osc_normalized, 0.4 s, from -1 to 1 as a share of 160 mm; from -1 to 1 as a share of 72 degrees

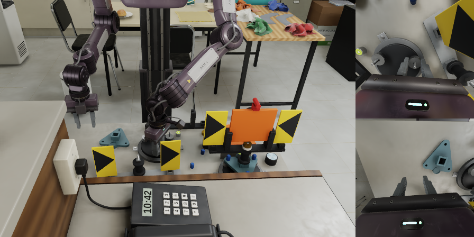R 311 -269 112, 0 0 -100, -10 100 0, 44. L 391 2 44, 0 0 -100, 87 -50 0, 31. Base. Camera 1193 -2 764, -81 7 -58, 7 100 3

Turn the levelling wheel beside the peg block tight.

[0.000, 0.000, 0.000, 0.000, 0.000, 0.000, 0.21, -0.003, -0.001, -0.002, 0.000, 0.004, -0.632, 0.99, 0.000, 0.000, 0.000]
